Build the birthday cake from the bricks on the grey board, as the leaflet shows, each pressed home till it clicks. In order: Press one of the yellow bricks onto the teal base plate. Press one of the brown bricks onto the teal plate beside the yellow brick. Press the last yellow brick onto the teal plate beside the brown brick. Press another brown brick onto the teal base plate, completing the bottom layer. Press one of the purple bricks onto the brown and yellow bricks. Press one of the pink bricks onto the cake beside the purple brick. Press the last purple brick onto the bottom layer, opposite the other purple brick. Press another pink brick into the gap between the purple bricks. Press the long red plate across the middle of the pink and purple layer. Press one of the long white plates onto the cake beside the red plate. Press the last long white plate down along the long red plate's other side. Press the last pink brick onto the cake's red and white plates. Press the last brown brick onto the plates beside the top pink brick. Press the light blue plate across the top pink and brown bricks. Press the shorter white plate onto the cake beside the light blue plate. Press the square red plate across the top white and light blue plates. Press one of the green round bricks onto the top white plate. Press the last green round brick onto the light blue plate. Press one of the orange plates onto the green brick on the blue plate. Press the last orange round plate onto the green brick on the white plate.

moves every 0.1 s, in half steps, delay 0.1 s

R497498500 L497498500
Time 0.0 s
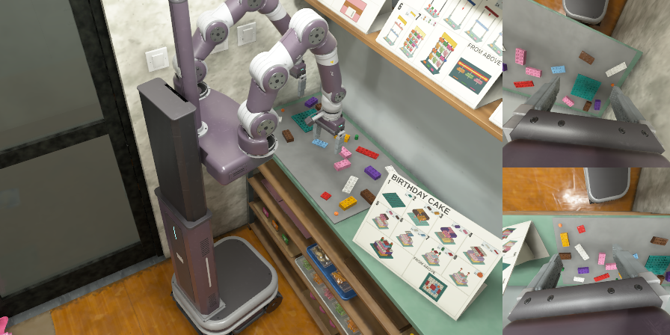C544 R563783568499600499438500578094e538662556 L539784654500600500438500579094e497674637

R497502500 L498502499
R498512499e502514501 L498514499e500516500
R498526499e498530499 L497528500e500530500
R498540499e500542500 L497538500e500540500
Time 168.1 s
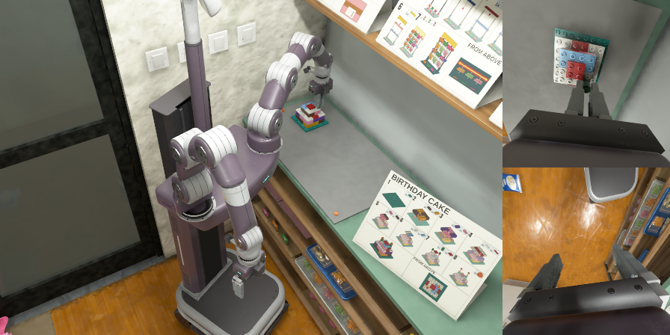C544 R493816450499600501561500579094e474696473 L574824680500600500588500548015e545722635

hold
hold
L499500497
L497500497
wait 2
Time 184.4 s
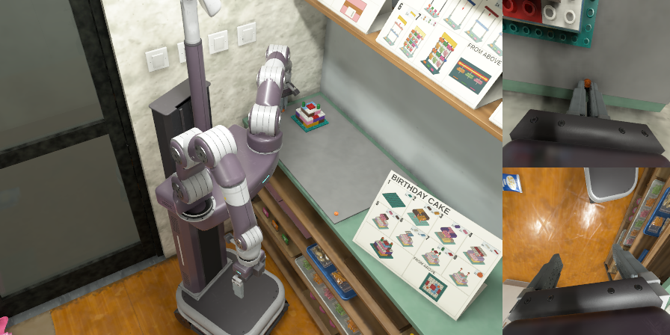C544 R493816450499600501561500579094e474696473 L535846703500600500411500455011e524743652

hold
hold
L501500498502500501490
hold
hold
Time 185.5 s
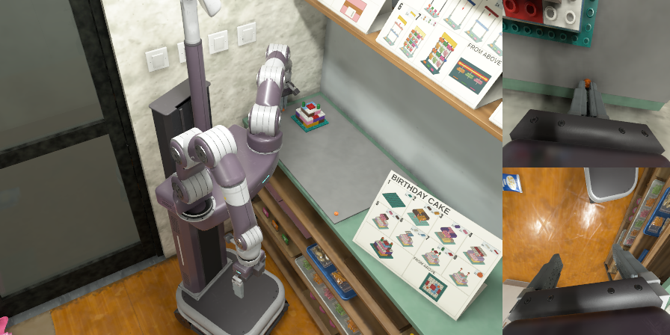C544 R493816450499600500561500579094e474696473 L535844703500600500411500455008e524742651

L531422472498498499500
L550414458
L565414449498498499500
L572426443
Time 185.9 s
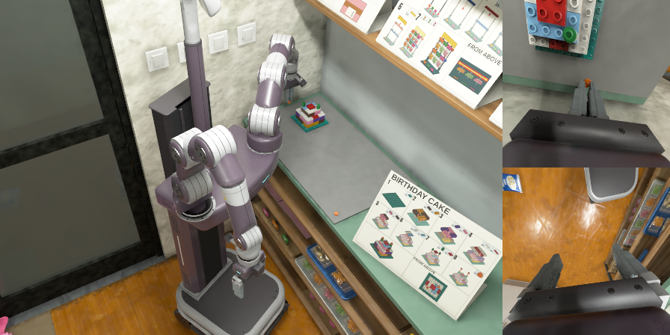C544 R493816450499600500561500579094e474696473 L543828697500600501411500454008e527728646

L569440444498498499500
L552462459
L533482473498498499500
L514498487
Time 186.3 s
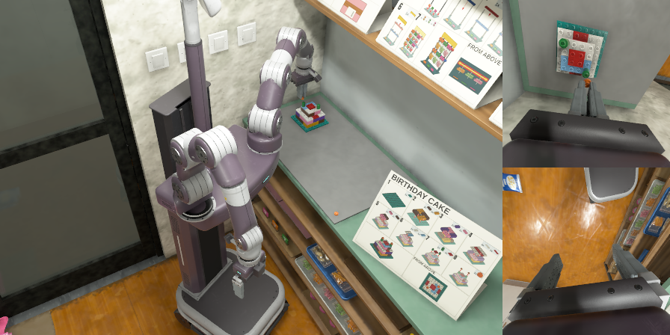C544 R493816450499600501561500579094e474696473 L555817687500600500412500452008e533717637

L504502495
hold
hold
hold
L498506499
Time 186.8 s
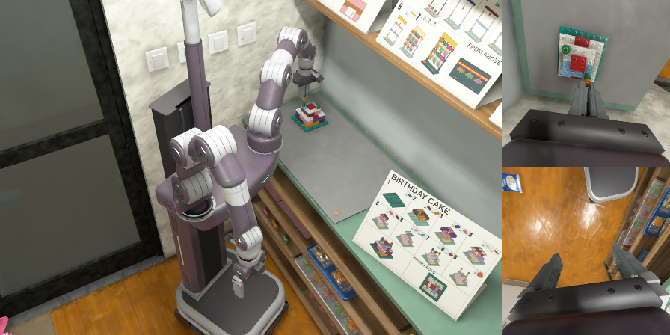C544 R493816450499600501561500579094e474696473 L557818686500600500412500452008e534717636

L498512499
L498514499
L498510499
L498506499
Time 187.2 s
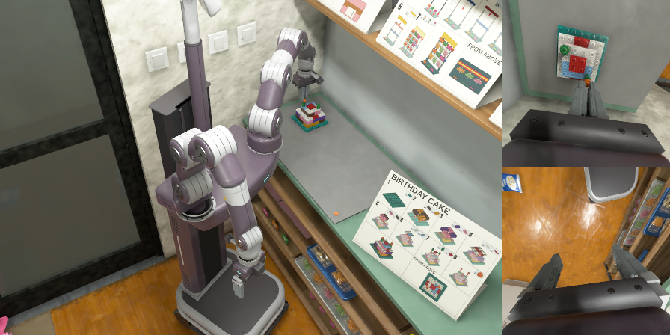C544 R493816450499600501561500579094e474696473 L557820686500600500412500452008e535718637

L499504497
hold
hold
hold
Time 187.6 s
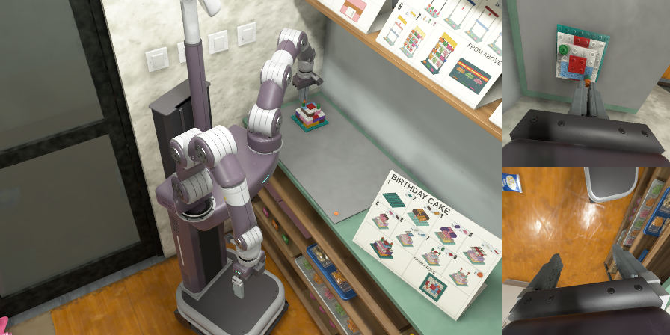C544 R493816450499600501561500579094e474696473 L556821686500600500412500452008e535719638

L496500498
L496502498
hold
L497506497
L497512497
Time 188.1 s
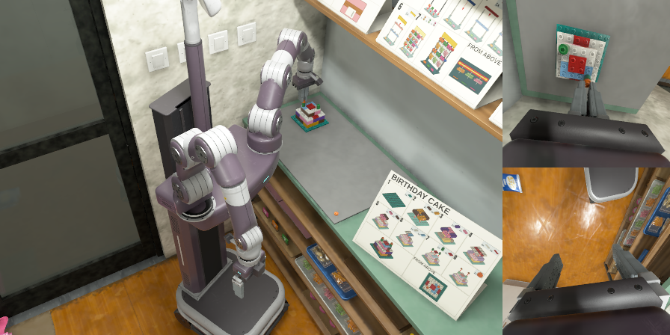C544 R493816450499600501561500579094e474696473 L556822687501600500412500452008e535719638

L497516497
L497518497
hold
hold
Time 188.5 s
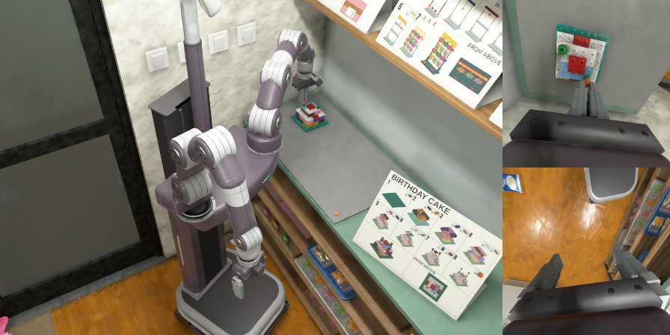C544 R493816450499600501561500579094e474696473 L556822687501600500412501452008e535720638

hold
L499508497
L499500497
L499498497
L499498497499500502510
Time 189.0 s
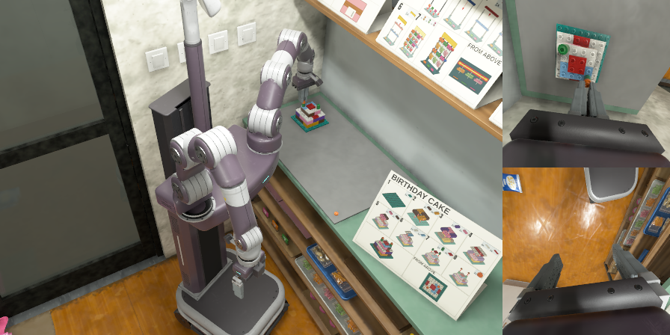C544 R493816450499600501561500579094e474696473 L556822687501600500412501452008e535720638

L499498497500500500509
hold
hold
hold
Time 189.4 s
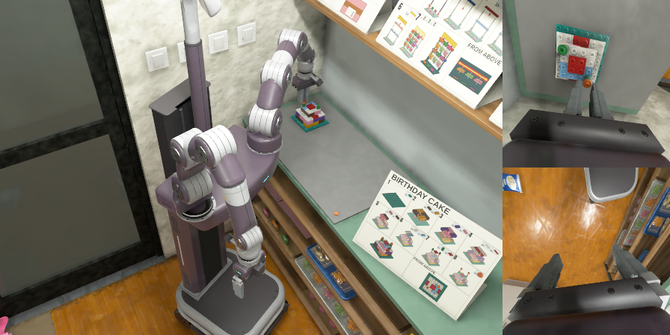C544 R493816450499600501561500579094e474696473 L556822686500600500412500452017e535720638

hold
L499480497
L499464493
L502468468500506500500
L508482440500514500500
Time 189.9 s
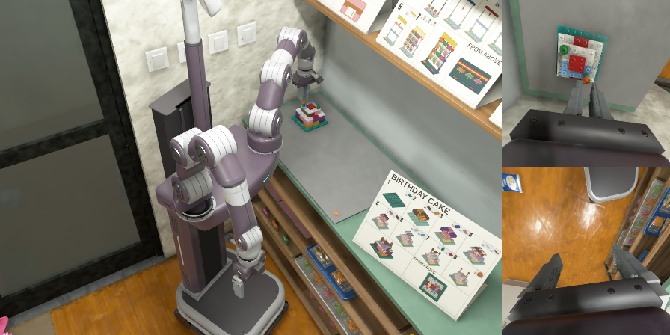C544 R493816450499600500561500579094e474696473 L556818685501600500412500452017e534717637

L512500410500522500500
L518510386500528500500
L518516375499530502500
L518516375499530502500
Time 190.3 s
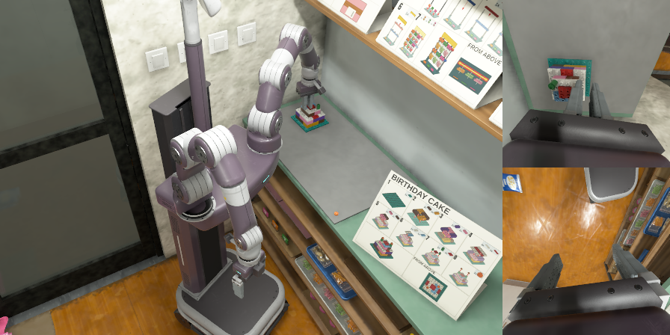C544 R493816450499600500561500579094e474696473 L559819665500600501405500468017e536709627

L518518375498530499500
Re499500502 L517518373498530499500e525478452
L516516374498530499500
L519518373498530499500
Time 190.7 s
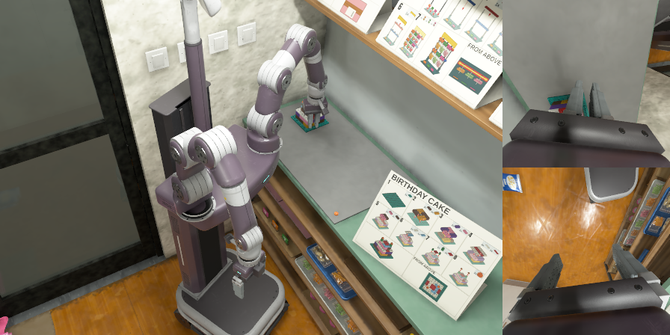C544 R493816450499600500561500579094e474696473 L563822638500600501400500490017e540703615

L518518375498530499500
L518516375498530499500
L519516373496530498500
L518518375496530498500
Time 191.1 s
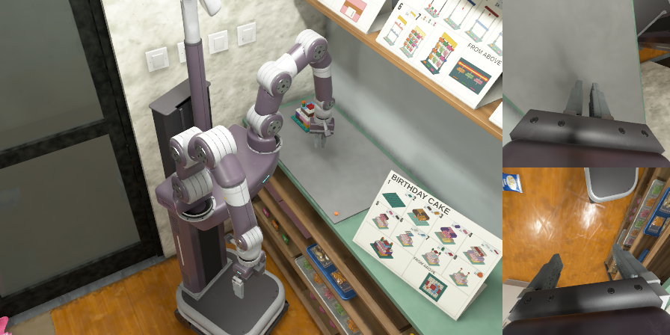C544 R493816450499600500561500579094e474696473 L567826611500600502401500513017e547702602

L518518375498532499500
L518516375497530501500
L518516371496530500500
L518518371496530498500
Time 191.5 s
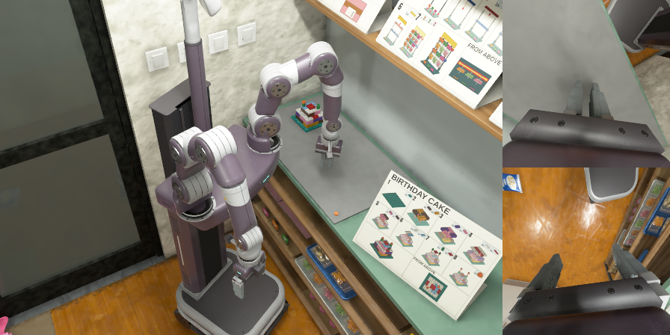C544 R493816450499600500561500579094e474696473 L571830585499600501406499534017e554704585

L517518373498530499500
L519516373498530499500
L515516381496528498500
L513518397496524498500
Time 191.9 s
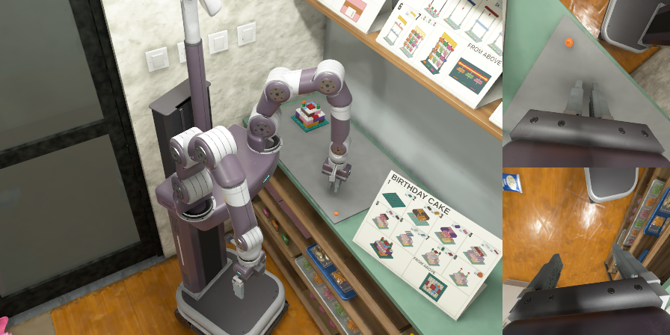C544 R493816450499600501561500579094e474696473 L574834558500600502416499554017e558708565

L510518420496520500500
L508516445496514500500
L503512471
L501508492
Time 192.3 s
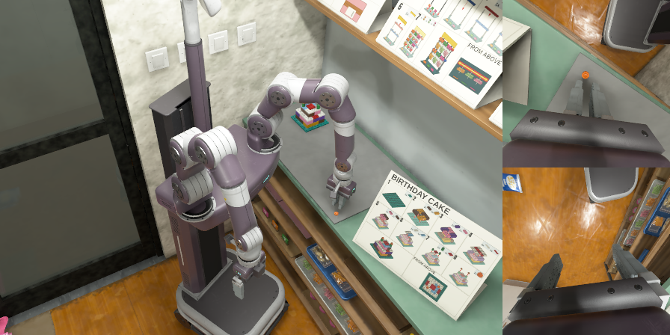C544 R493816450499600501561500579094e474696473 L576838543500600500424500565017e559713552

hold
hold
L498498499
hold
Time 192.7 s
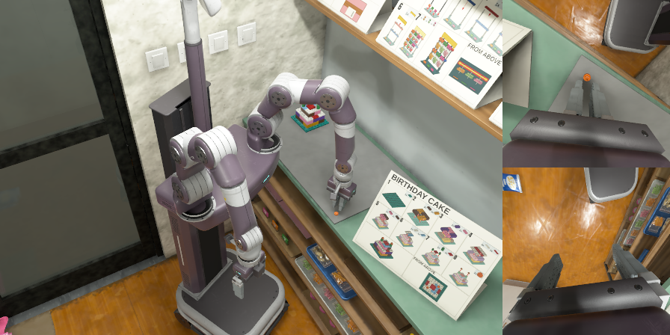C544 R493816450499600501561500579094e474696473 L576839543500600500424500564017e560714552

hold
hold
L498500504
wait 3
Re494506508 L501510503
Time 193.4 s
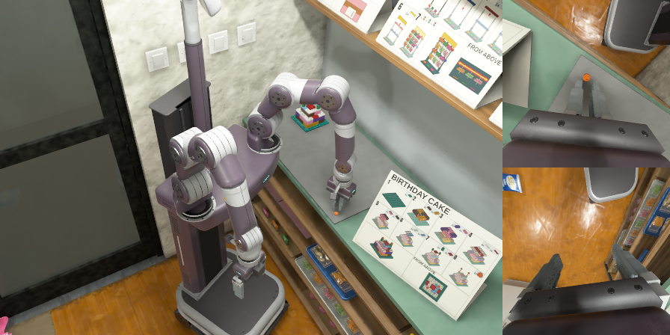C544 R493816450499600501561500579094e474696473 L576839543500600500424500564017e560714552

L500524504
L498530504
L499526502
L499516502
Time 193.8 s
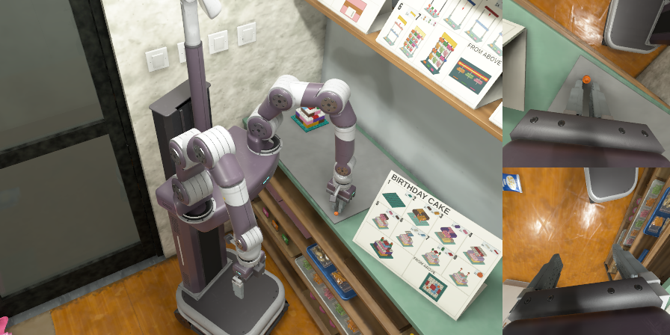C544 R493816450499600501561500579094e473697474 L576843544500600500424500564017e561718552

L499506502
hold
hold
L497498501500500500493
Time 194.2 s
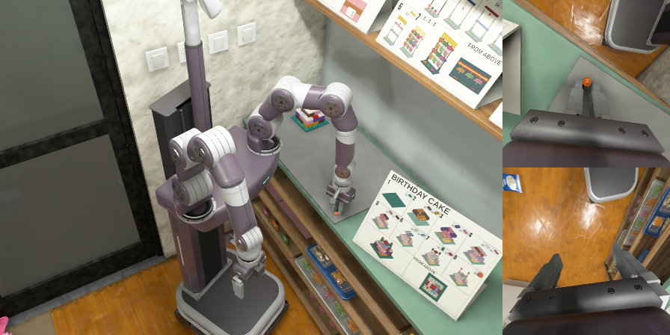C544 R493816450499600501561500579094e473697474 L577846544500600500424500564017e563720551

hold
hold
L500502500
L500504500
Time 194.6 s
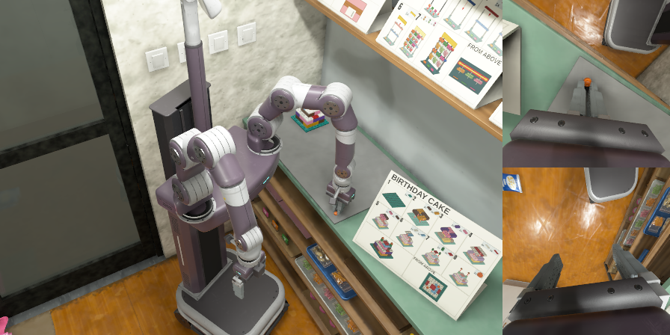C544 R493816450499600501561500579094e473697474 L577846544500600500424500564010e562720551

hold
L499502502501500498490
hold
L497502501500500500500
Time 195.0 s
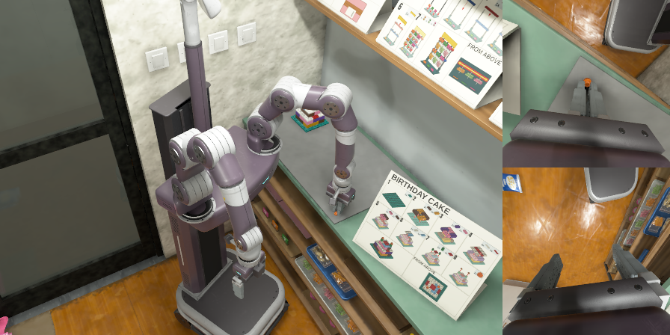C544 R493816450499600501561500579094e473697474 L577846544500600500424500565009e563720551

hold
hold
hold
L497484501
